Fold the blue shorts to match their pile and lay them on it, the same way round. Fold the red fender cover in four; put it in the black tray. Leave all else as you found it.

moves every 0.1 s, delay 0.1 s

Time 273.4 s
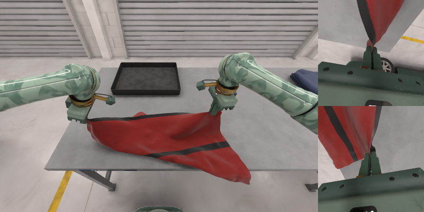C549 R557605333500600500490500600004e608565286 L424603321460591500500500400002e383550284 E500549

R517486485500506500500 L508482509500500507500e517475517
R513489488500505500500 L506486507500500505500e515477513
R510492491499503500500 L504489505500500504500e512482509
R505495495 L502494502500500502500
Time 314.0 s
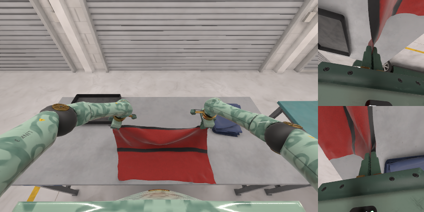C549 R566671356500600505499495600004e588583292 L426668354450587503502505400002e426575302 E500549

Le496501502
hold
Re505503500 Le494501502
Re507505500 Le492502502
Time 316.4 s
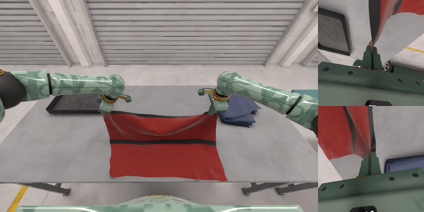C549 R566629352500600505499495600004e607563290 L426626350450586504501505400002e406547304 E500549

Re505511502 Le494507501
Re505511503 Le494507501
Re505511503 Le494507501
Re504511503 Le495507501
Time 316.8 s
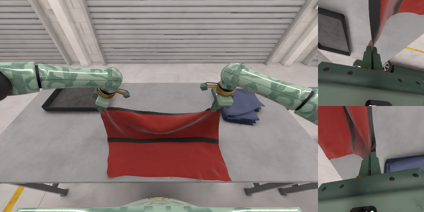C549 R566620350500600505499495600004e609559289 L426617348450587504501505400002e404541302 E500549

Re504510503 Le495507501
Re504510503 L499500499e495507501
R500500500e504511503 Le495507501
Re504511504 Le496507501
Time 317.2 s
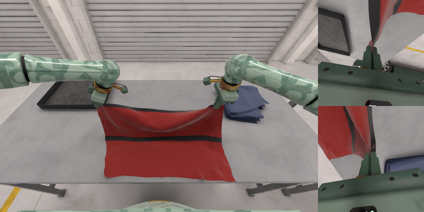C549 R566611348500600505499495600004e611555289 L426608346450587504501505400002e401535301 E500549

Re504511504 Le496508501
Re504511504 Le496508501
R500500499e503511504 Le497507501
Re503510504 Le497507501
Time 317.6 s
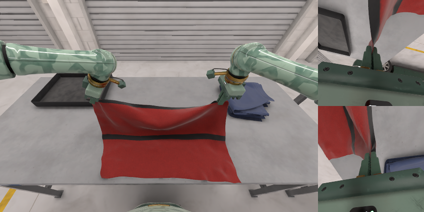C549 R566602345500600505499495600004e613550287 L426599343450587504501505400002e399529298 E500549

Re503508504 Le498506501
Re502508503 Le498505501
Re501507503 Le498505501
Re501506503 Le499505501
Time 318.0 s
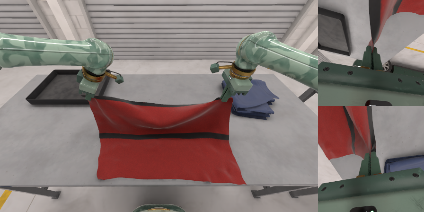C549 R566594343500600505499495600004e614547286 L426591341450587504501505400002e398524296 E500549

Re501506503 Le499504501
Re501505502 L500501500e499503500
Re501504502 Le499503500
hold
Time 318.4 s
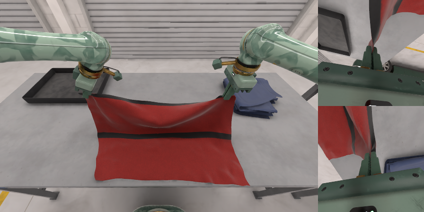C549 R566590341499600505499495600004e615544285 L426587339450587504501505400002e398521295 E500549

R501501500e500503502 Le499503500
Re500503502
R500501499
hold
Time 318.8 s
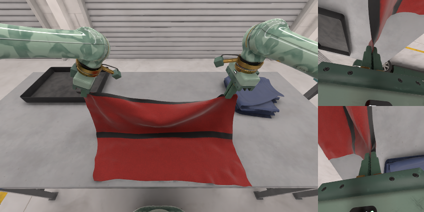C549 R566587340500600505499495600004e615543285 L426584338450587504501505400002e397520294 E500549

hold
hold
hold
hold
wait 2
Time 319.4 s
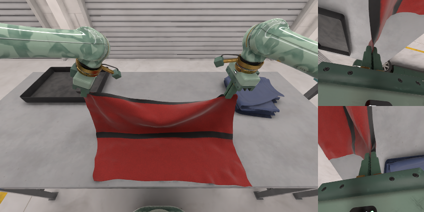C549 R566587340499600505499495600004e615543285 L426584338450586504501505400002e397520294 E500549

hold
R500504504 L499504504501500500500
R500508509501500499500 L499509509
R500512514503501499500 L500514514502500500500
R500514517503500500500 L500517518503500500500
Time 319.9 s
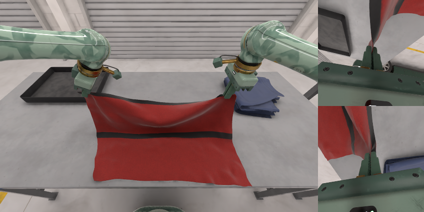C549 R566589342500600505499495600004e614544286 L426586340450586504501505400002e398521295 E500549

R500516518503500500500 L500519519504500500500
R500516519503500500500 L500519518504500500500
R499517519503500500500 L500518518503501500500
R500517518504500500500 L500518519503501500500
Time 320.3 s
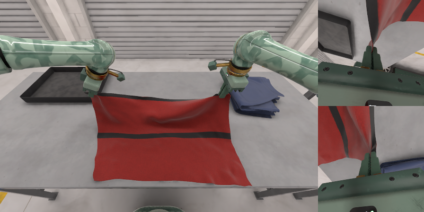C549 R566596350500600509499491600004e611549289 L425594348450586507502510400002e401528298 E500549

R500516518504500500500 L500518519504500500500
R500517519503500500500 L500518518504500500500
R500517519503500500500 L500518518503501499500
R499517519503500500500 L500517518503501499500
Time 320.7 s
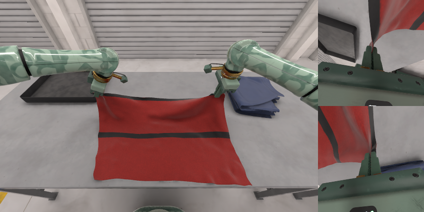C549 R566604359500599514499486599004e606554291 L425603357449586511502514401002e405536301 E500549

R499517519503500500500 L501517518503500500500
R500517519503500500500 L501517519503500500500
R500517520503500500500 L500517519503500500500
R500518519503500500500 L500517518503500500500
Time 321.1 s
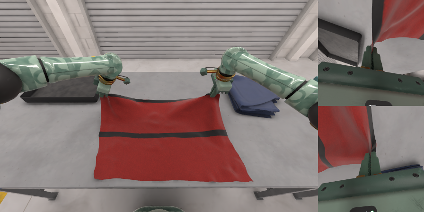C549 R566612367500599517499483599004e601558294 L425611365450585514502517401002e410543303 E500549

R500518519503500500500 L500518517503501500500
R500517519503500500500 L500518517503501500500
R500518518503500500500 L500518516503500500500
R500519517 L500519516503500500500
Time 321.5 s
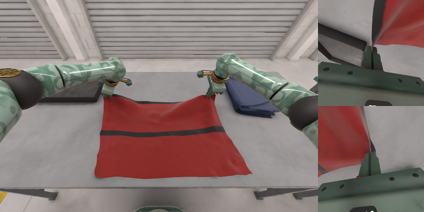C549 R566620376500598520499480598004e593562298 L425619373450585517501520402002e417549305 E500549

R499519517502500500500 L501519516503501500500
R499518518503500500500 L501519516
R500517516 L501517514502500500500
R500515515 L501515513502500500500
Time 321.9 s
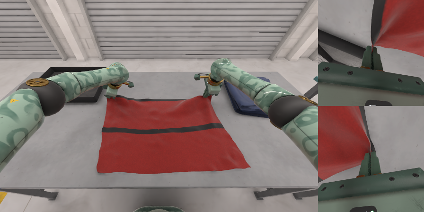C549 R566629383500597523499477597004e582565301 L425628379450584519501522403002e428557306 E500549

R500511513 L501511511
R500507508 L500507506
R500503503501501499500 L500503502
L500500500501500500500
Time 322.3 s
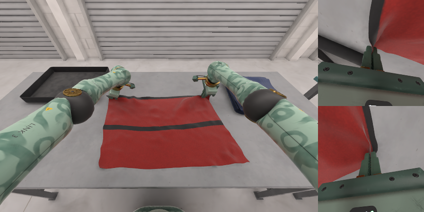C549 R566635388499597523499477597004e566562305 L425633383450584520501524403002e444563304 E500549

L501499500
hold
L500500500500500500528
hold
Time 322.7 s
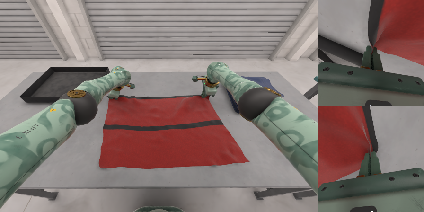C549 R566635389500597524499476597004e564562306 L425633384450584520501524403002e445564304 E500549

hold
hold
hold
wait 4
L502489500e477490504
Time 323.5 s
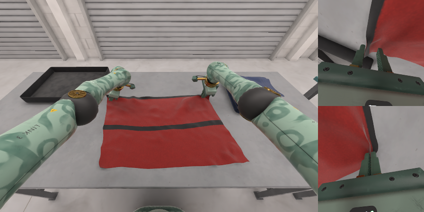C549 R566635389500597524499476597004e564562306 L425634384450584520501524403030e445564304 E500549

L504477498e461481507
Re502501499 L506469493499500498500
L509466486498501495500
R501500499 L510469473496502492500
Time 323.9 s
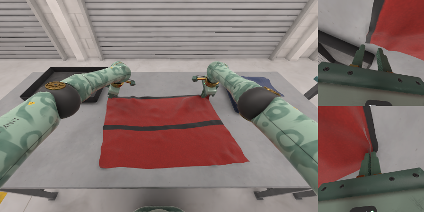C549 R566635389500597524499476597004e564562306 L427625383451585520501524403030e432557306 E500549

L509474462495502490500
L508483456495502490500
L508491454495501490482
L508498453495501491500
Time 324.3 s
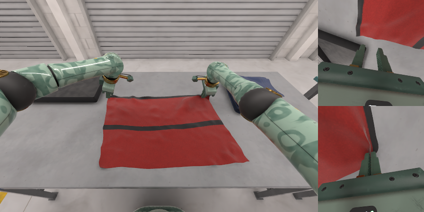C549 R566635389500597524499476597004e565562306 L431614369463591518501519402030e410548303 E500549

L508502453495501492500
L507503452495500493500e474494485
Re500499500 L506504451495500493500
L505505450495500493500
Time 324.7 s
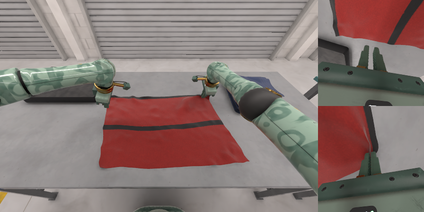C549 R566635389500597524499476597004e564562306 L435614349474596513501514401012e396546296 E500549

L506505450495500493500
L506505452495501493500
L505507453495501493500
L504509454496500493500
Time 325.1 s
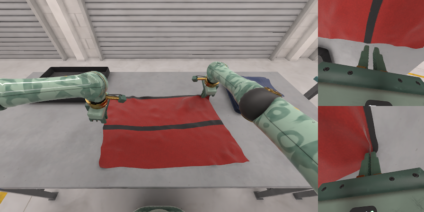C549 R566635389500597524499476597004e564562306 L437616328484598507501508400012e386546288 E500549

L504511456496500494500
L504516459497500495500
L504522461497500495500
L503526465498500495500
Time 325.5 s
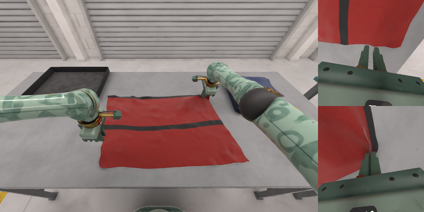C549 R566635389500597524499476597004e564562306 L439622310493600503501503400012e379549280 E500549

L503526470498500496500
L503521477498500497500
L501516484499500498500
L501509491
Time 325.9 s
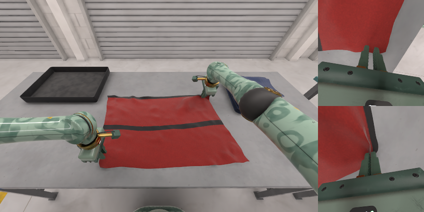C549 R566635389500597524499476597004e564562306 L441633297499600500502500400012e376556275 E500549

hold
L500499499
hold
L500500500
R500501499 L500502500
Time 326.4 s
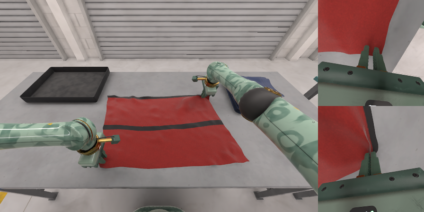C549 R566635389500597524499476597004e564562306 L441635295500600500501500400012e376557274 E500549

R500504498500499500500 L500504499
R500505498 L500505499
R501504498 L500505499500500499500
R500502498 L499503499
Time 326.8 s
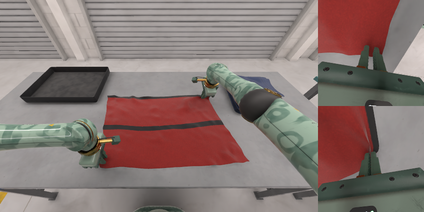C549 R566636388500597524498476597004e565563305 L441636295500600500501500400012e376558274 E500549

hold
hold
R500500500500500501500
hold
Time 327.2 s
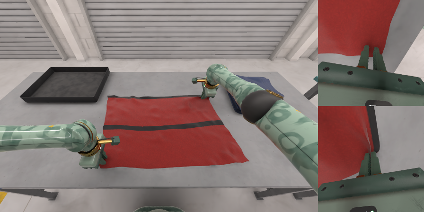C549 R566637388500597524499476597004e566564305 L440637295501600500501500400012e375558273 E500549

hold
hold
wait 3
L501499500
hold
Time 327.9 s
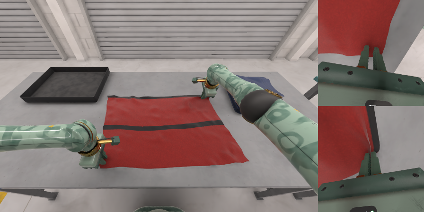C549 R566637388499597524499476597004e565563305 L440637295500600500501500400012e375558273 E500549

hold
hold
L500501500
R500502500 L500502500
R500504499 L500503499
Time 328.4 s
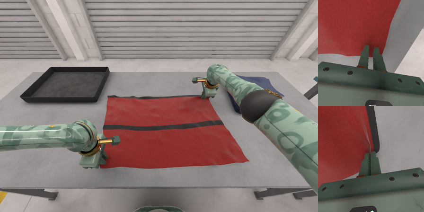C549 R566637388499597524499476597004e565563305 L440638295500600500501500400012e376559273 E500549

L500504499
L500504499
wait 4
L499504499
L496504499
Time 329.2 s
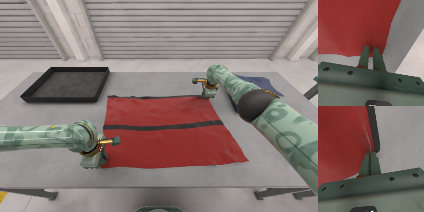C549 R566637388499597524499476597004e563563306 L440638295500600500501500400012e376559274 E500549

L494504499
L492504498
L492504498
L492504498
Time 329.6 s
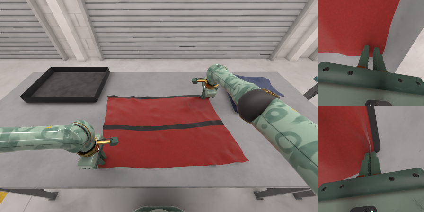C549 R566637388499597524499476597004e563563306 L438638295501600500501500400012e374558272 E500549

L492504499
L492504499
L492504499
L492504498
